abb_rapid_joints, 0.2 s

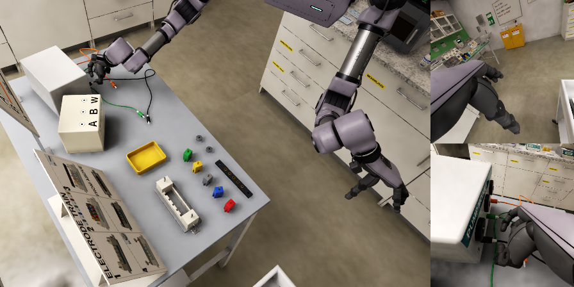R joints -2 32 75 -6 -72 134, 393 -631 60, 42 -12 -90, -51 -85 -13, 14, tips 14 26 108, 23 66 109, 5 43 71, -11 40 63, -27 38 57. L joints 28 3 94 -48 -109 83, 513 424 324, 21 20 -96, 22 -96 -15, 96, tips 15 12 123, 26 -105 124, 5 -106 125, -16 -106 122, -40 -102 103. Torso joints 655. Base. Camera 1057 148 1012, -56 -18 -81, -47 87 13
T_ROB_R: MoveAbsJ [-1.5,31.9,75.2,-5.6,-72.3,133.7], vmax, fine, tool0;
T_ROB_R: g_MoveTo 13.9;
T_ROB_R: Set_thumb [14.3,25.8,107.9];
T_ROB_R: Set_index [22.7,66.3,109.2];
T_ROB_R: Set_middle [5.0,42.9,71.0];
T_ROB_R: Set_ring [-11.4,39.9,62.7];
T_ROB_R: Set_little [-27.1,37.8,56.8];
T_ROB_L: MoveAbsJ [28.3,3.2,94.1,-48.4,-109.4,82.8], vmax, fine, tool0;
T_ROB_L: g_MoveTo 96.0;
T_ROB_L: Set_thumb [15.0,12.0,123.1];
T_ROB_L: Set_index [25.9,-105.4,124.4];
T_ROB_L: Set_middle [5.0,-106.2,125.3];
T_ROB_L: Set_ring [-16.1,-106.4,121.7];
T_ROB_L: Set_little [-39.7,-102.0,103.2];
Set_torso [655.0];
Set_base [0.0,0.0,0.0];

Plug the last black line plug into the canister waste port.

T_ROB_R: MoveAbsJ [-1.7,32.0,75.5,-5.4,-72.6,133.6], vmax, fine, tool0;
T_ROB_R: g_MoveTo 13.0;
T_ROB_R: Set_thumb [15.2,26.6,108.1];
T_ROB_R: Set_index [22.7,67.0,109.1];
T_ROB_R: Set_middle [5.0,43.4,73.0];
T_ROB_R: Set_ring [-11.4,39.9,65.6];
T_ROB_R: Set_little [-27.1,37.8,59.2];
Set_base [0.2,-0.1,0.0];
